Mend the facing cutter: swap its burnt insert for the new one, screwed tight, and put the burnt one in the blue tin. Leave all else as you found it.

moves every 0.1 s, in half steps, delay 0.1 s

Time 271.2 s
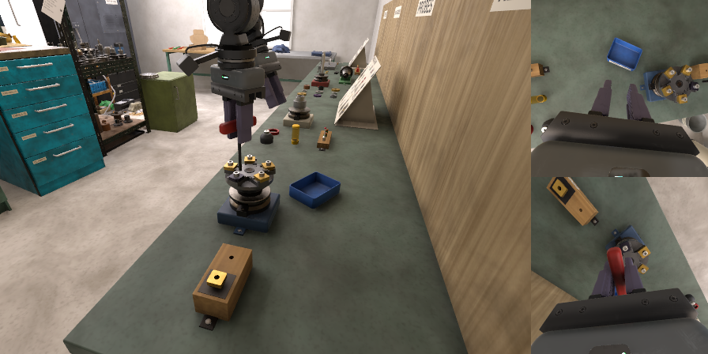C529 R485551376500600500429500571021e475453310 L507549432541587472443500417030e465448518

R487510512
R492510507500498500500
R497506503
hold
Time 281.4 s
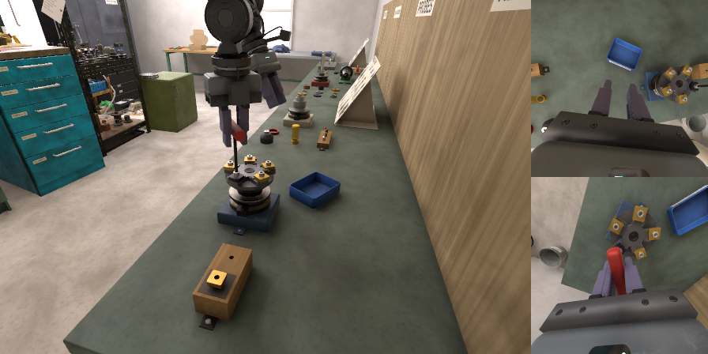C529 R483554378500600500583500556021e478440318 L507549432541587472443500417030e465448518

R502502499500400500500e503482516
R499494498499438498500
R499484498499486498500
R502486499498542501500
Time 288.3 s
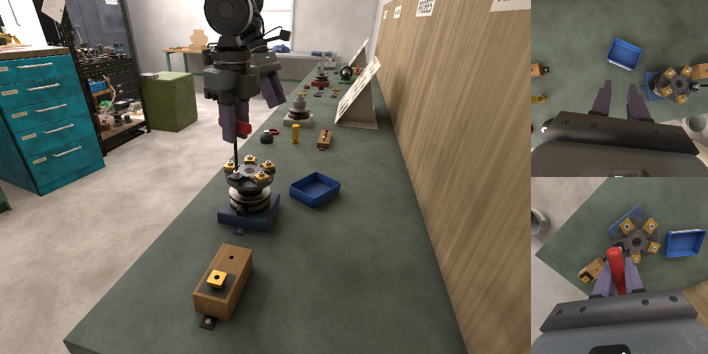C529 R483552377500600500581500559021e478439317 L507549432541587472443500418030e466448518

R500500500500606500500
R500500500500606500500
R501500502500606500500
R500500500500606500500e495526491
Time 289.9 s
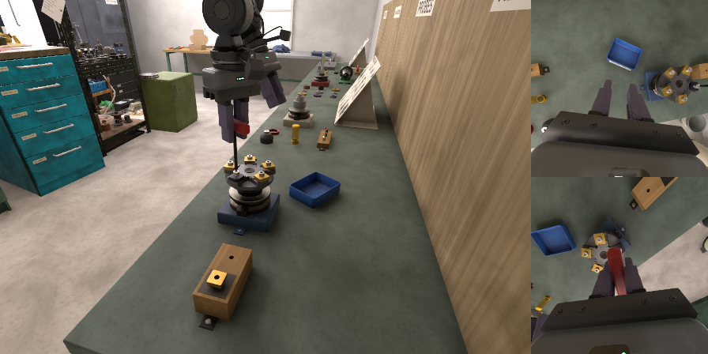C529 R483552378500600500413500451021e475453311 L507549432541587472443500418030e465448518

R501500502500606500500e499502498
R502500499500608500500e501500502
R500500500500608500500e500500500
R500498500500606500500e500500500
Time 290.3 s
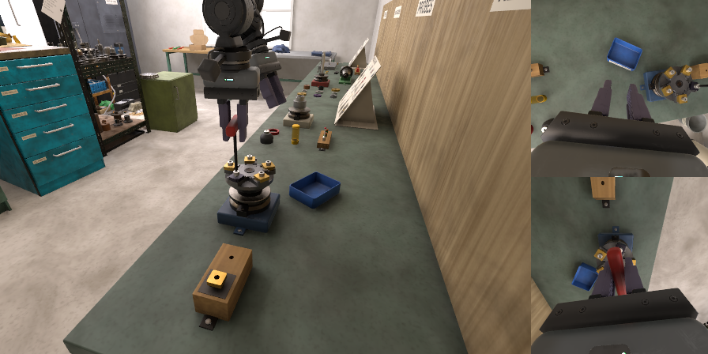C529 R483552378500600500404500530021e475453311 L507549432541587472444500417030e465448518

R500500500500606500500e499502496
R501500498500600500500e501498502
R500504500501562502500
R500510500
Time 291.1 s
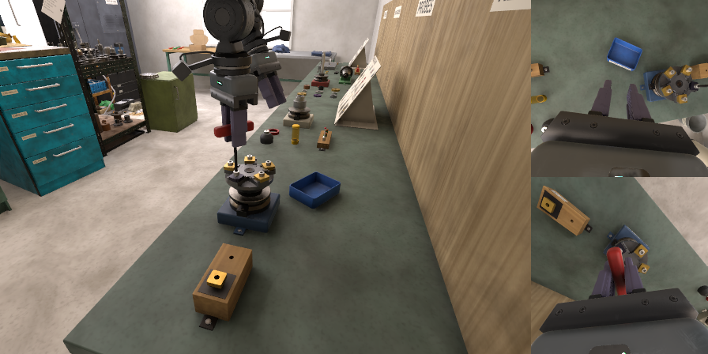C529 R483554378500600500444500583021e475455312 L507549432541587472443500417030e466448518

R500502500500456500500e507482508
R500502500500410500500
R500502500500394500500
R500502500499392498500e509462518
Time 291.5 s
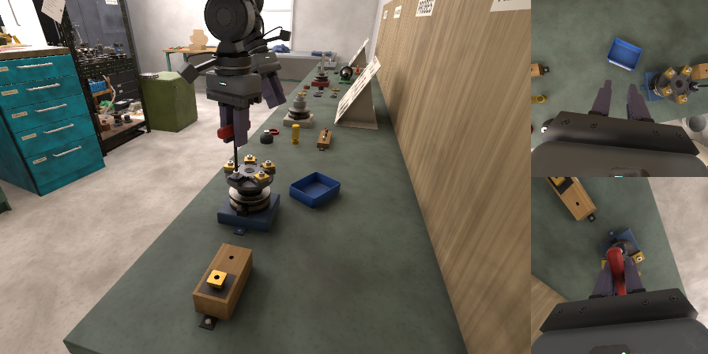C529 R483554378499600500410499543021e476450314 L507549432541587472444500417030e465448518

R498502501499392498500
R500502500499394498500
R499502498500394500500
R499502498500392500500e503480510
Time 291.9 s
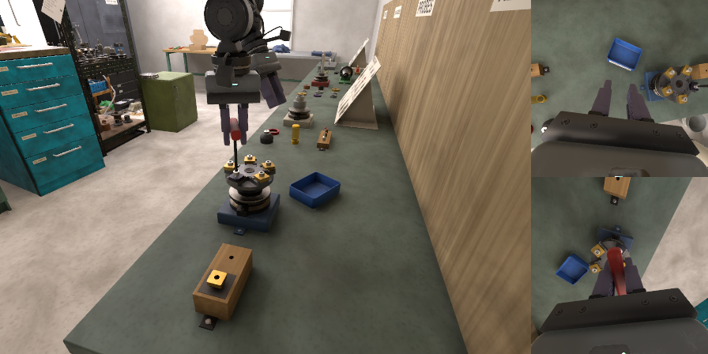C529 R483554378499600500407499464021e478442318 L507549432541587472443500417030e465448518

R499502498499394498500e502488506
R499502498499394498500e501494504
R499502498500392500500e500500500
R499502498500394500500e500502500
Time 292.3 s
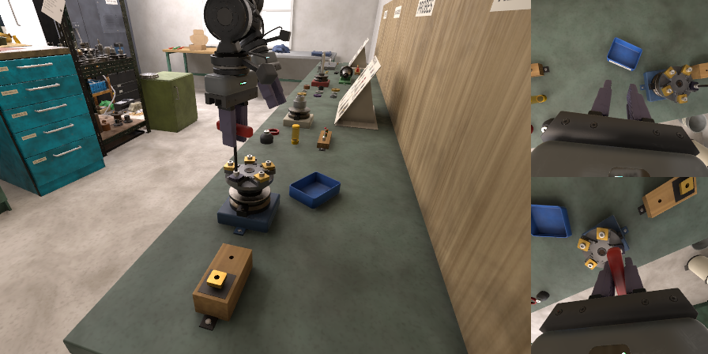C529 R483554378500600500463500407021e478440318 L507549432541587472444500417030e465448518

R499502498500394500500e499502498
R499502498499392498500e499504498
R499502498499392498500e500502506
R499502498498394501500e499502504
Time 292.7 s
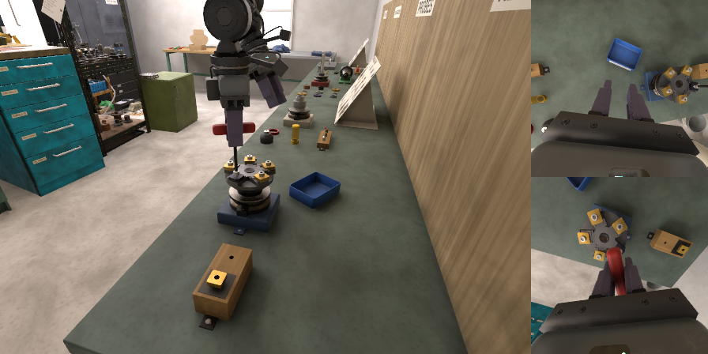C529 R483554378500600500542500409021e478440318 L507549432541587472443500418030e466448518

R501502498498394501500e501496502
R501502498500394500500e501500504
R501504498500394500500e500502500
R501504498500394500500e499502498
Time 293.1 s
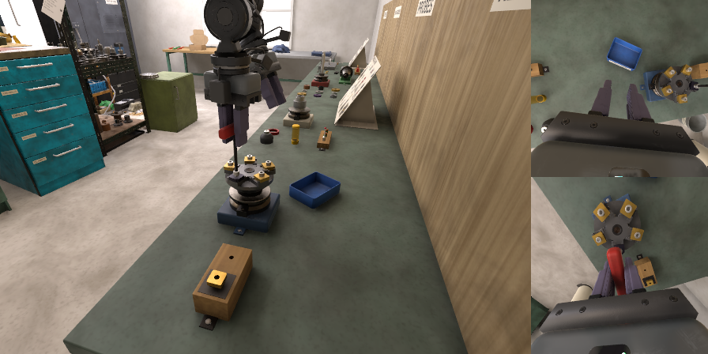C529 R483554378500600500595500468021e478440318 L507549432541587472443500418030e465448518

R499504498500392500500e499504498
R499504498499392498500e499502498
R500504500499392498500e500500508
R502504499498394501500e500502506
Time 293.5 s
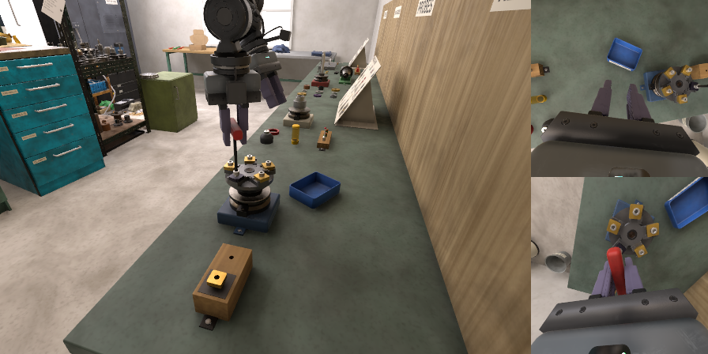C529 R483554378500600500588500548021e478440318 L507549432541587472443500418030e466448518

R502504499498394501500
R499502498500400500500
R499494498500438500500
R499484498500486500500
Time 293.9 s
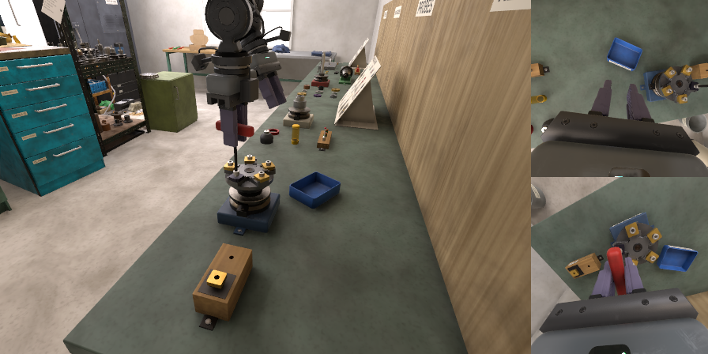C529 R483553378500600500540500592021e479436321 L507550433541587472443500418030e466448518

R499484498498542501500
R500494500498586501500
R501500502500604500500
R500500500499606498500
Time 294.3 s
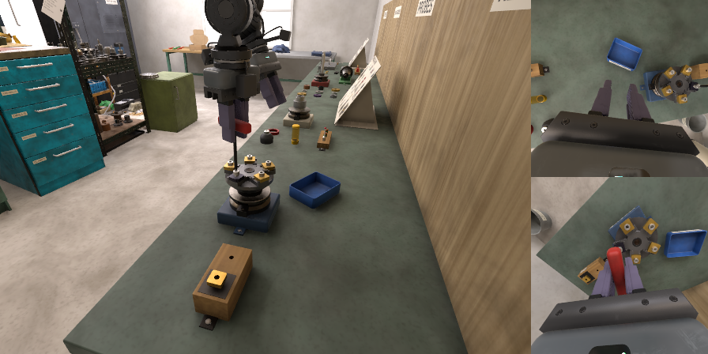C529 R483551378499600500581501559021e478440317 L507549432541587472443500417030e466448518

R499500498499606498500
R500500500500606500500
R500500500500606500500
R500500500500606500500e495526489
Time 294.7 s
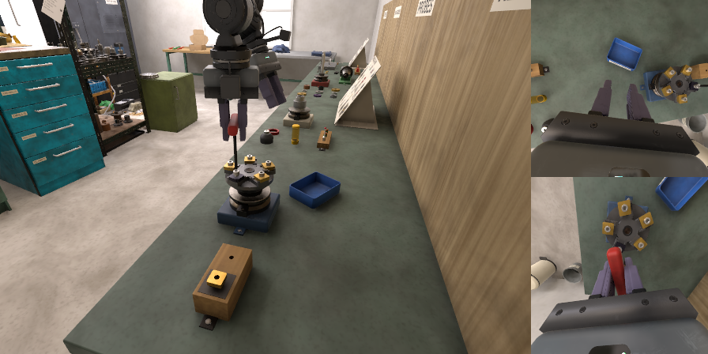C529 R483551377500600500598500482021e476448313 L507549432541587472443500417030e466448518

R498500501500606500500
R498500501500606500500
R500500500498608501500e495518497
R500500500498608501500e499506504
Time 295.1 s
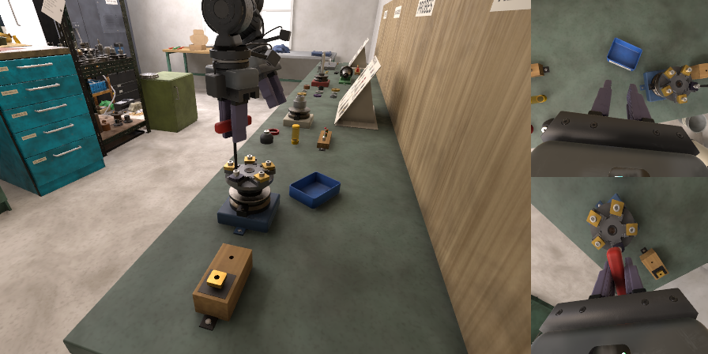C529 R483551377500600500554500416021e475453311 L507549432541587472444500417030e465448518

R501500502499606498500e503490503
R501500502500606500500
R501500502500606500500e500498500
R500500500500606500500e500500500
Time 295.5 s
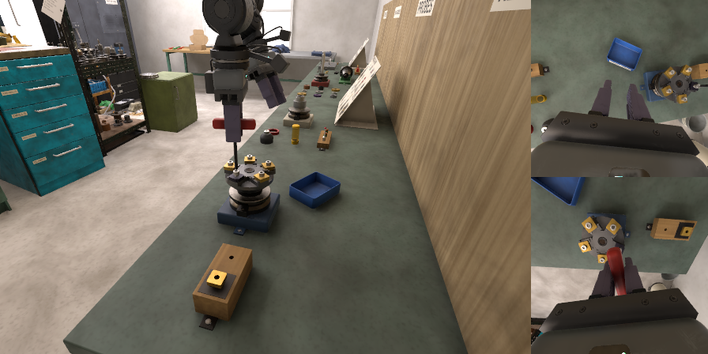C529 R483551378500600500476500403021e475453311 L507549432541587472443500417030e465448518

R500500500500606500500e501498504
R500500500500608500500e499502498
R501498502500606500500e501498502
R500500500500606500500e499502498
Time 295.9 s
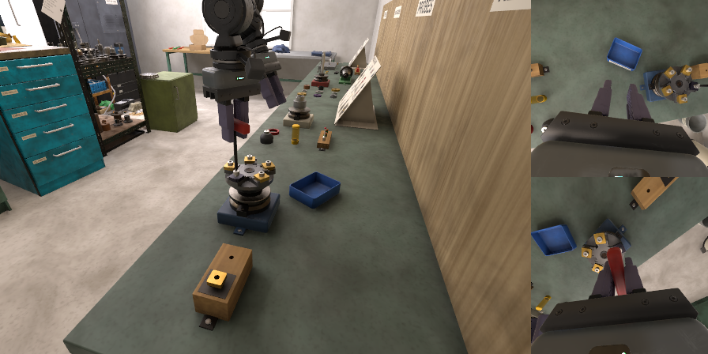C529 R483551378500600500413500450021e475453311 L507549432541587472443500417030e465448518

R502500499500606500500e501498502
R500500500500608500500e500502500
R500500500500608500500e501498502
R500500500500606500500e500500500
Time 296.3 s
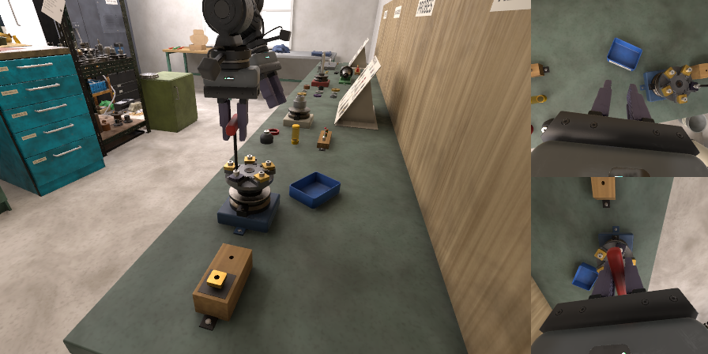C529 R483552378500600500404500530021e475453311 L507549432541587472443500417030e465448518

R502498499500606500500e501498504
R500500500501600502500
R500504500500562500500e497510497
R499510498
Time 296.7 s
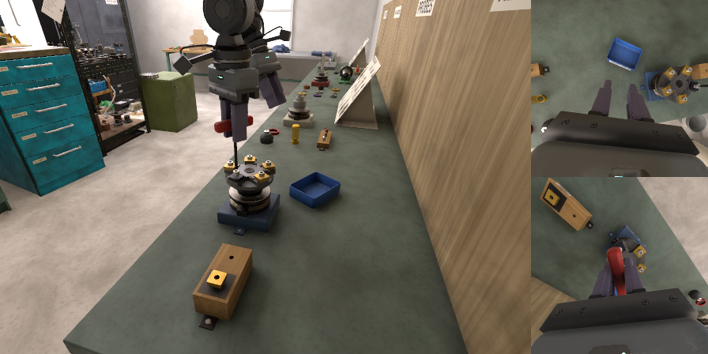C529 R483552378500600500443500582021e475454311 L507549432541587472443500418030e465448518

R502510499500502500500
R500510500
hold
R500502500
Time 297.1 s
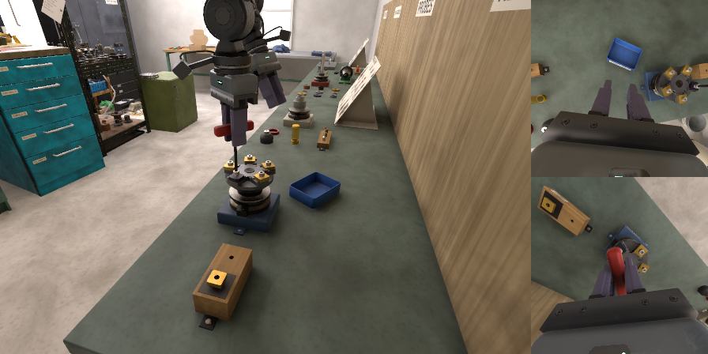C529 R483554378500600500444500583021e475455311 L507549432541587472443500417030e465448518

hold
hold
R500502500500458500500
R500502500500414500500
R500502500500398500500e510466514
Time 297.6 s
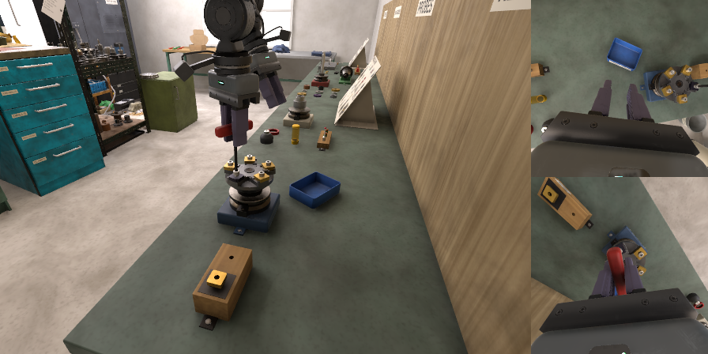C529 R483554378499600500421499561021e475453312 L507549432541587472443500417030e465448518

R500502500499398498500
R498502499499398498500
R499502498499398498500e508466521
R499502498500398500500
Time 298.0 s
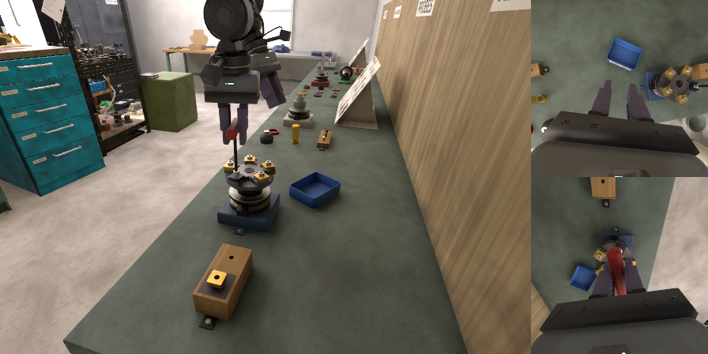C529 R483553378500600500401500488021e477445316 L507549432541587472444500417030e465448518

R499502498500398500500
R499502498499398498500e503480512
R499502498498398499500e501494512
R499502498498398499500e500502508
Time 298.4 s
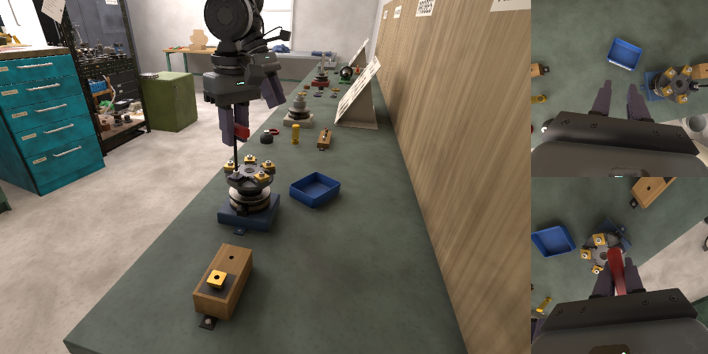C529 R483553378500600500438500422021e478441318 L507549432541587472444500417030e465448518

R499502498500398500500
R499502498500400500500e501496502
R499502498500400500500e500506500
R499502498500398500500e501500502
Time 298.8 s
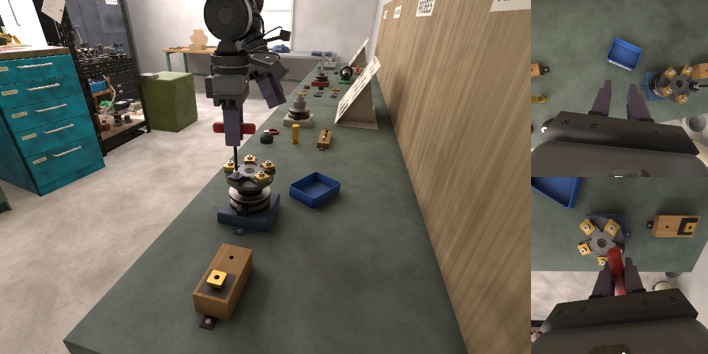C529 R483553378500600500510500401021e478440318 L507550432541587472443500418030e465448518

R499502498500398500500e500502500
R499502498499398498500e500500500
R499502498500398500500e500500500
R501504498500398500500e499502498
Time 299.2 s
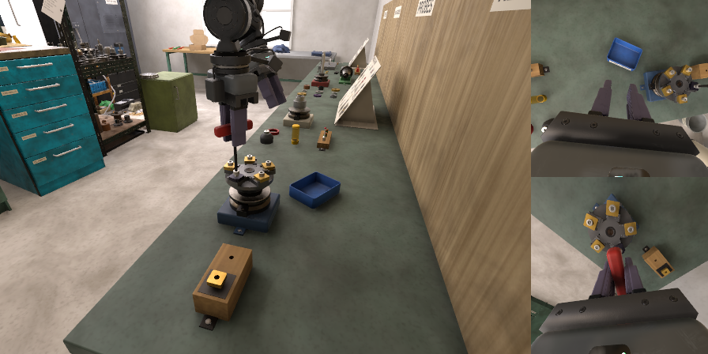C529 R483553378500600500577500437021e478439318 L507549432541587472444500417030e465448518

R501504498500398500500e500502506
R499504498499398498500e500502500
R500504500499398498500e501500502
R502504499498398501500e500504500
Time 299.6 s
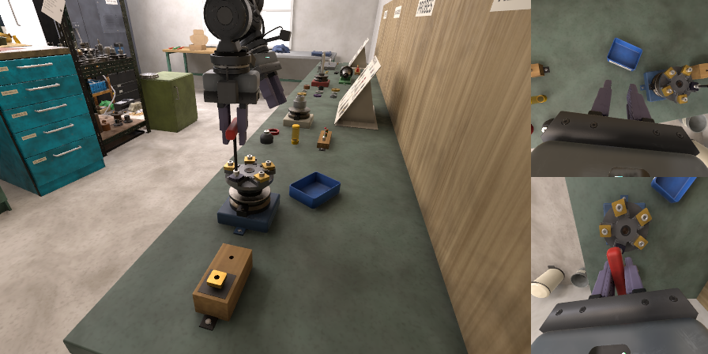C529 R483553377500600500600500509021e478439318 L507550432541587472443500418030e465449518

R502504499498398501500e499506504
R499504498499398498500e500500506
R500504500499406498500
R500504500500442500500
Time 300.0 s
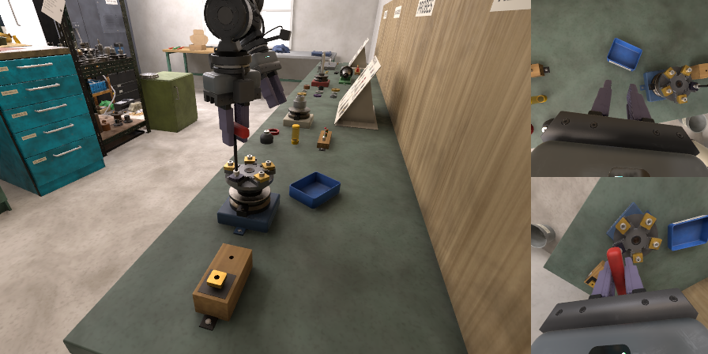C529 R483553378500600500566500575021e478438320 L507549432541587472443500418030e466448517

R499504498500480500500
R499504498
hold
R500502500
R500496500
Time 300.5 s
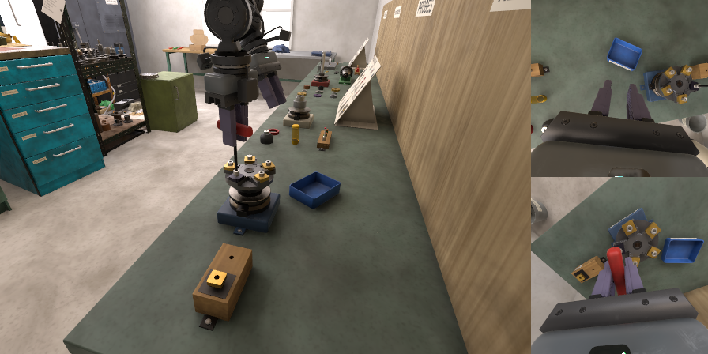C529 R483553378500600500559500581021e478437320 L507549432541587472443500418030e466448518

R500484500
R501470498
R504462493500502500500 L499502496
R512464478499510498500 L491506478500502500500
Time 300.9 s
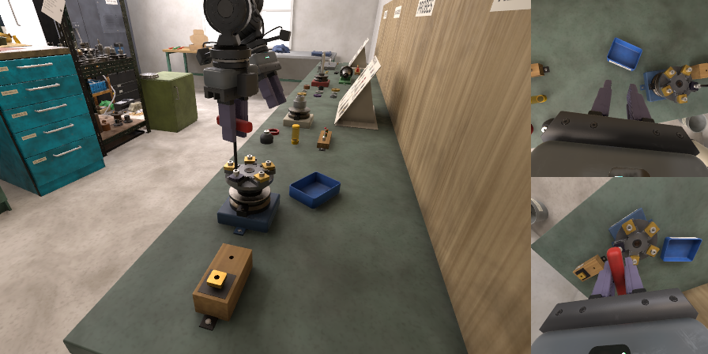C529 R483549377500600500559500580021e478433319 L507549432541587472444500417030e466448517

R519474459498518494500 L483512457500506500500
R530484439500526492500 L475518435501510502500
R537492427499532490500 L469522424501510502500
R541494419499534488500 L469522417500510500500
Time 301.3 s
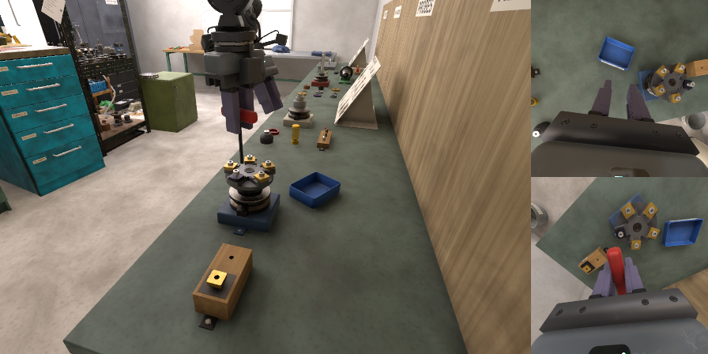C529 R489544367505600499571497570021e477429308 L503552422539587470439500421030e472457511

R541496419500534487500 L468524418502512499500
R540496417500534487500 L468522418502512501500
R540494417500534487500 L468522418501510502500
R543492419502534487500 L468522420500510500500e532552439
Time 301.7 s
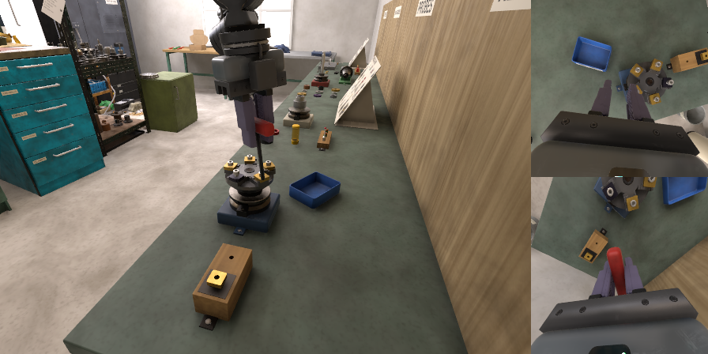C529 R498543349514599497586490549021e473427294 L496557403536588468433501426030e480470499

R540494417502534487500 L466524420500512500500
R540494417504534486500 L468522418500512500500
R543492419504534486500 L469522422500510500500
R542494417506532486500e462520436 L473518431500510500500
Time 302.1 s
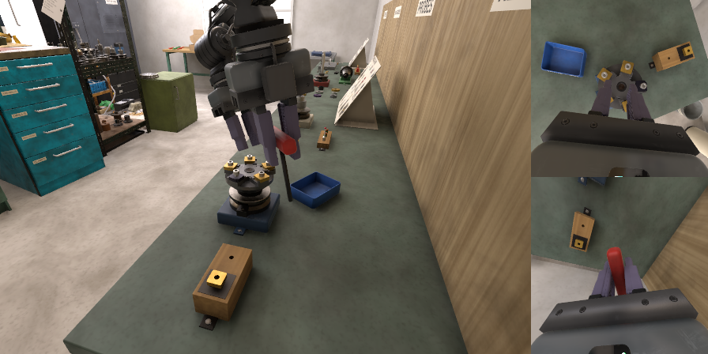C529 R507541330522597494595480525021e466427280 L488563385533588465427501432030e485481484

R541494419506532486500e459524437 L480514447501508502500
R540494417506534486500 L487508470
R541492419508532485500
R541494419508532485500 L501500502
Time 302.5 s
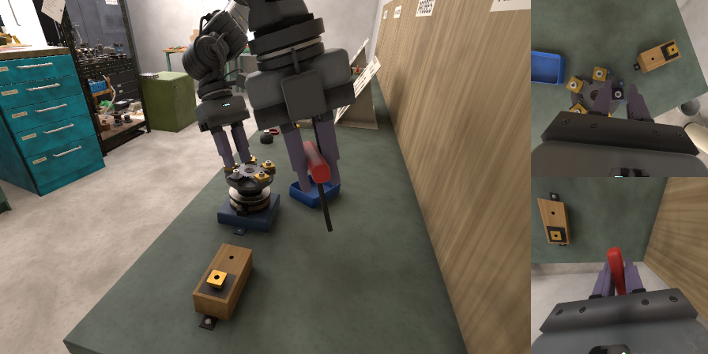C529 R516540312531595492595469499021e457430268 L485565376531588464424500435030e486485477

R540494422508532485500
R534494432509526487500
R526494447507520490500
R514496471503512495500
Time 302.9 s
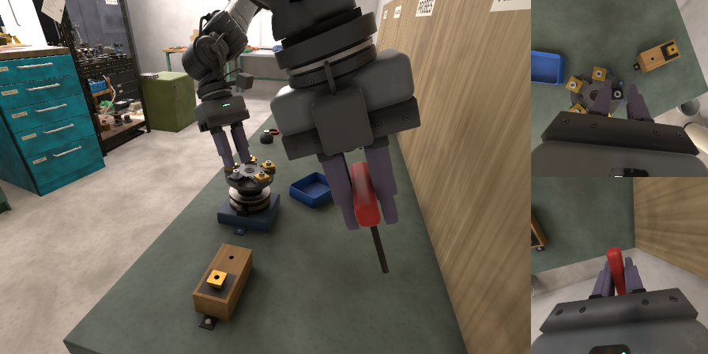C529 R524539296539592491589460476021e450432261 L485565376531588464424500435030e486485477

R506498492
R502500499500500500500
R500500500
L500502500
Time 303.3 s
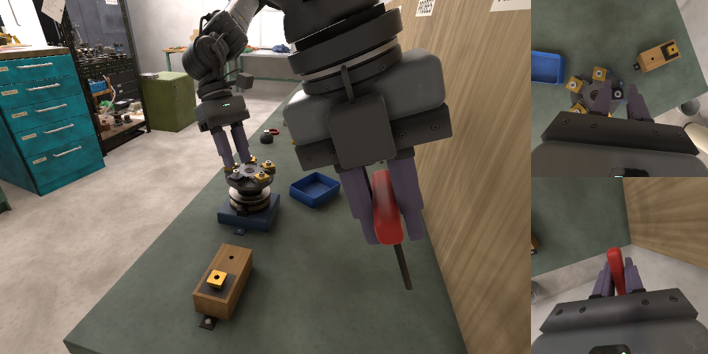C529 R526538293540591490587459473021e450432261 L485565376531588464424500435030e486485477

L500512500
L498520501
L498522501
L500516500
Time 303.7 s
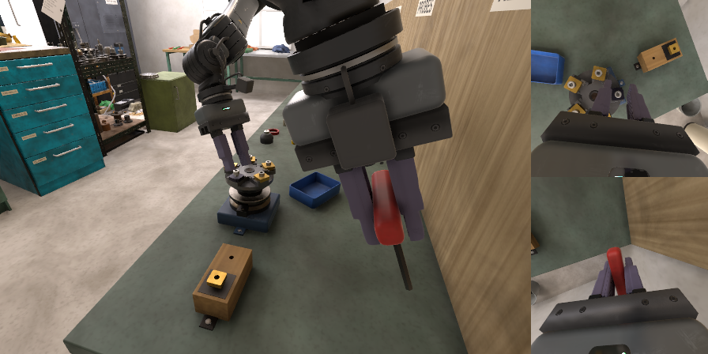C529 R525538293540591490587459473021e450432261 L484568376531588464424500435030e485486477

L500510500
hold
L500500500
L500498500499500498470
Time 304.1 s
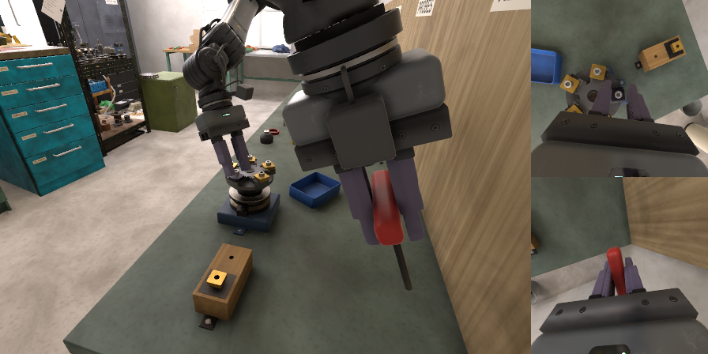C529 R525538294540591490587459473021e450432261 L484570376531588464424500435030e485486476

hold
hold
R500500500
hold
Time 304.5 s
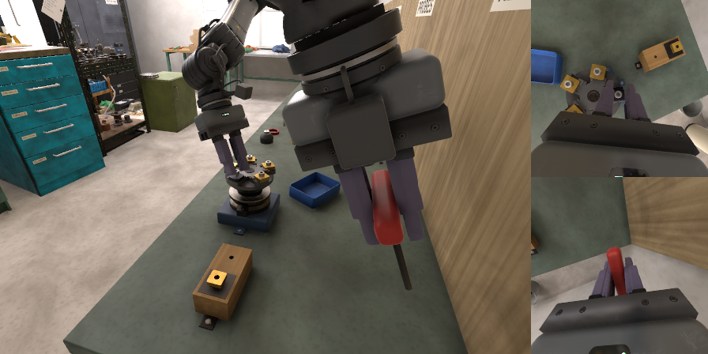C529 R526538294540591490587459473021e450432261 L484570376532588464424501435012e485486477

hold
hold
hold
L500484500
L501468498
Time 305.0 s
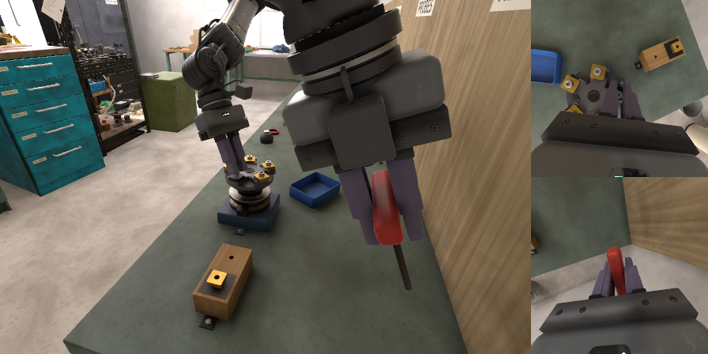C529 R525538294540591490587459473021e450432261 L484569376532588464424501435012e486486477

L502468485500504500500
L499476469501506502500
L499486446501508502500
L500494429500510500500
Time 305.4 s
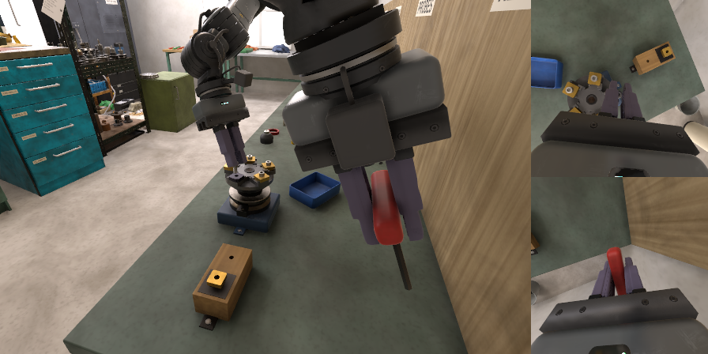C529 R525538294540591490587459473021e450432261 L484563369529588462421500439012e487487472

L500500415500512500500
L500502406500514500500
L498510409500516500500
L499524417500514500500
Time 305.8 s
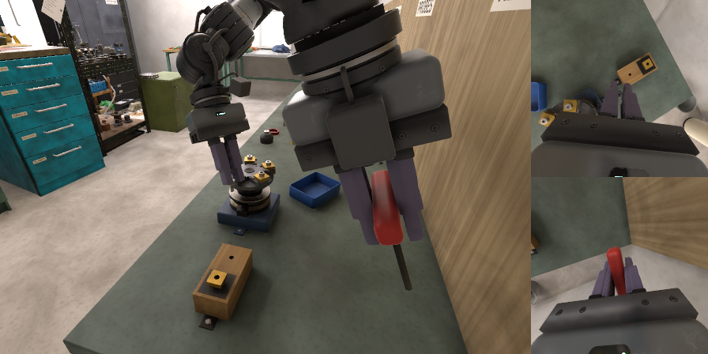C529 R525538293539591490587459473021e450432261 L484564350525588460415500447012e488492454

L499542434500510500500
L499558452498508501500
L500568473
L501568489
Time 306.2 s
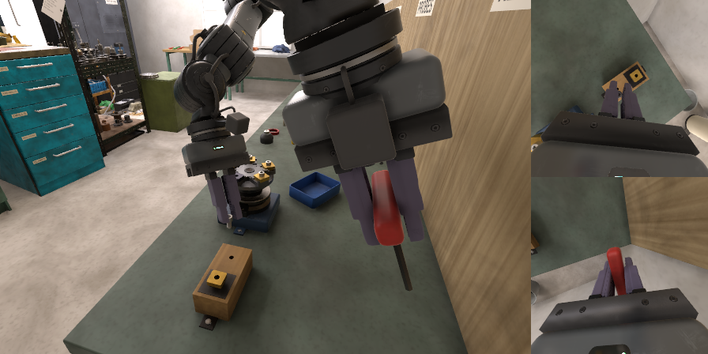C529 R525538293539591490587459473021e450432261 L484576338523588458412500452012e487494442

L499562496
L500550500
L501528502
hold
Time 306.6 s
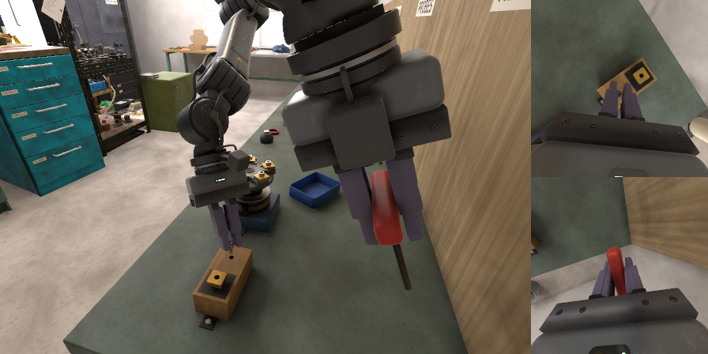C529 R525538294539591490587459473021e450432261 L484587338523588458412500452012e485496439

hold
hold
L500502500
L502506499
L499508498
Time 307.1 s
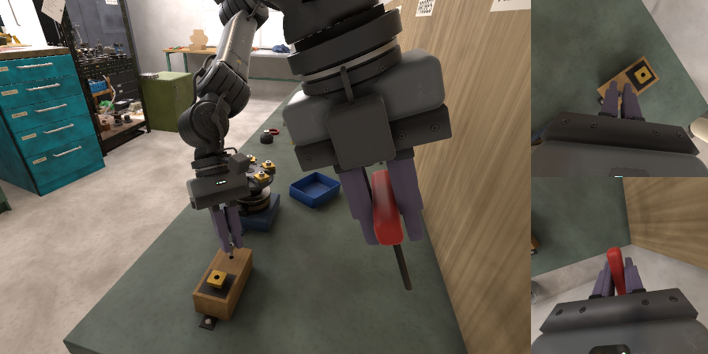C529 R525538294540591490587459473021e450432261 L484587338523588458412500452012e485496439

L499508498
L500510500
L500510500
hold
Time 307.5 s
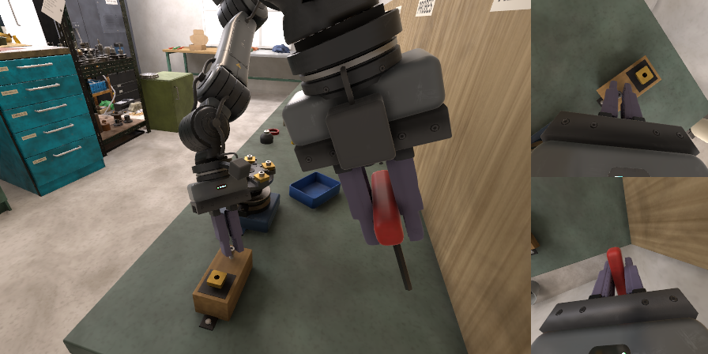C529 R525538294540591490587459473021e450432261 L485589338523588458412500452012e484497438

hold
hold
L501506502
L501512502
L500512500
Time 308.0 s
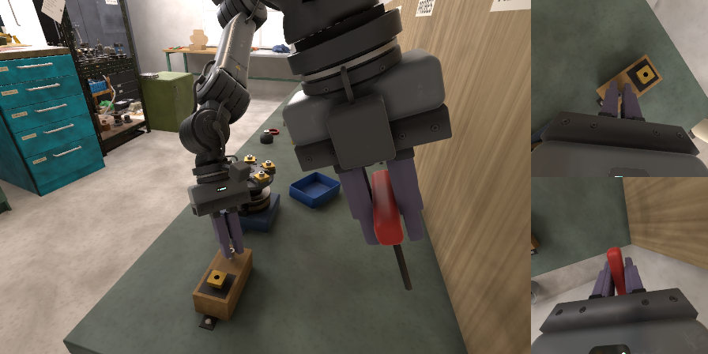C529 R525538294540591490587459473021e450432261 L485591338523588458412500452012e484497437

L499510498500502500514
hold
L500502500
hold
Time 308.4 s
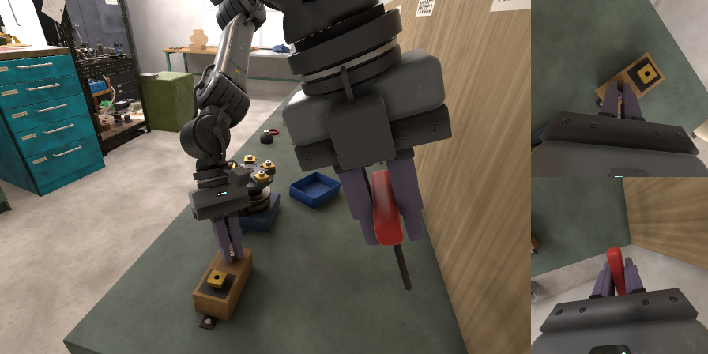C529 R525538294540591490587459473021e450432261 L484592338522588458412500453012e483497437

hold
hold
hold
hold
L500478500
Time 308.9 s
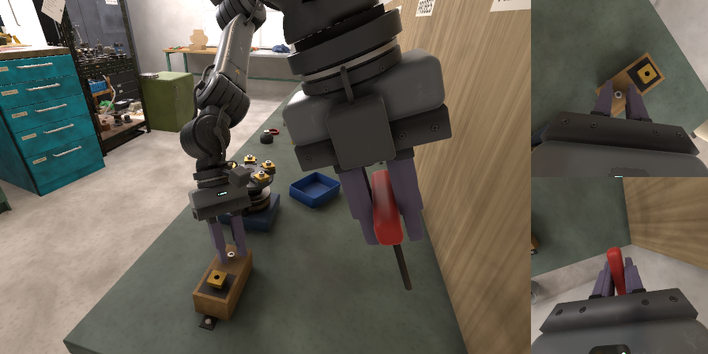C529 R525538294540591490587459473021e450432261 L484592338522588458412500453026e483497437

L501452502
L504432505500498500500
L501420510500494500512
L500418527502490499500
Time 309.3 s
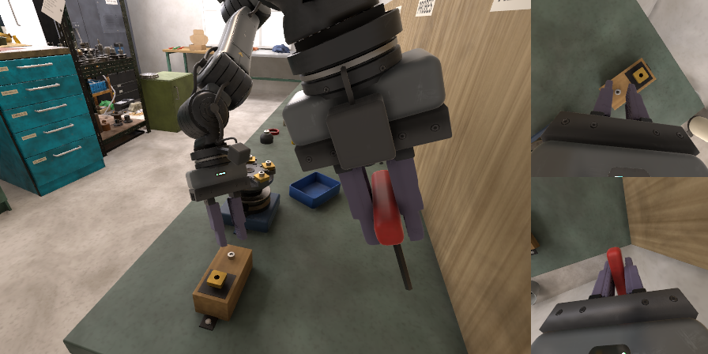C529 R526538294540591490587459473021e450432261 L484578339523588458413500451026e487494442

L501426546502484501500
L501446566502476501500
L501468583502472501500
L501486589500470500500
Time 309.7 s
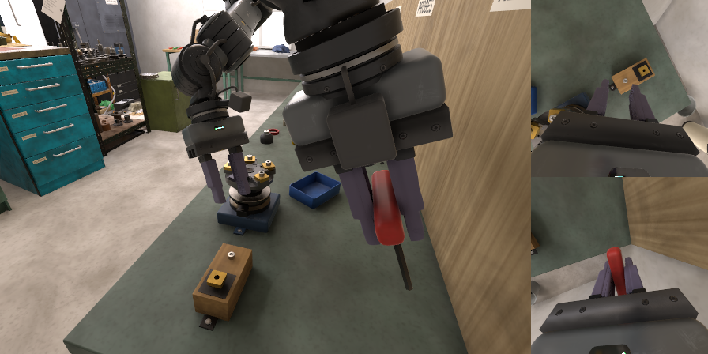C529 R525538293539591490587459473021e450432261 L485566353529588463422500438038e487493455

L501498589500468500500
L501502587500468500500
L499502582500472500500
L501504560499478498500
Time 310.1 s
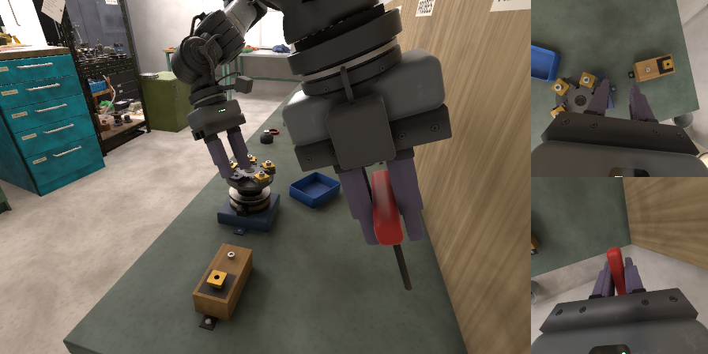C529 R525538294540591490587459473021e450432261 L485565372537588471438500421038e484491471

L502508535499486498500
L500504515
L500502506
hold
